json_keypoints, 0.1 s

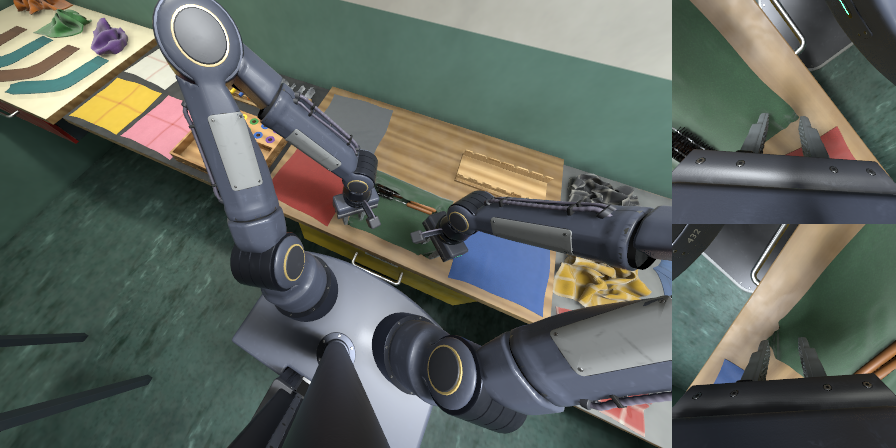R 326 -100 845, -1 0 -100, 66 75 0, 36. L 302 131 847, 0 0 -100, -75 67 0, 38. Base. Head 30 66. Camera 24 30 1464, 35 20 -91, 50 -87 0
{"right": {"points": [326.7, -100.6, 964.6, 307.5, -121.4, 844.7, 344.6, -79.2, 844.6]}, "left": {"points": [302.4, 130.9, 967.3, 280.0, 150.2, 847.4, 323.6, 111.3, 847.2]}, "base": [0.0, 0.0, 0.000], "head": [0.519, 1.154]}

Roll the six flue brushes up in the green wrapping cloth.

{"right": {"points": [326.3, -101.1, 965.2, 307.1, -121.9, 845.2, 344.3, -79.7, 845.1]}, "left": {"points": [301.9, 130.9, 966.7, 281.5, 148.6, 846.8, 321.3, 113.0, 846.7]}}
